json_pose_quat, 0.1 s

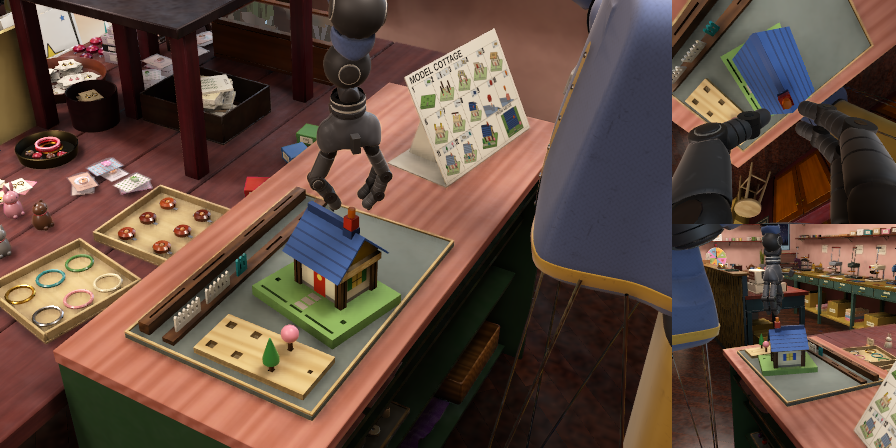R 503 57 266, -1 -6 -100, -83 -56 4, 34, tips 0 -29 176, 15 28 178, -15 27 178. Camera 95 1303 1107, 27 -78 -57, -94 -33 0
{"arm": {"position": [0.503, 0.057, 0.266], "rotation": [0.030, 0.884, -0.466, 0.009], "gripper": 0.034, "thumb": [0.000, -0.029, 0.176], "index": [0.015, 0.028, 0.178], "middle": [-0.015, 0.027, 0.178]}}

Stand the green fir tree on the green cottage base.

{"arm": {"position": [0.513, 0.088, 0.275], "rotation": [0.024, 0.879, -0.476, -0.004], "gripper": 0.035, "thumb": [0.000, -0.030, 0.176], "middle": [-0.015, 0.028, 0.178]}}
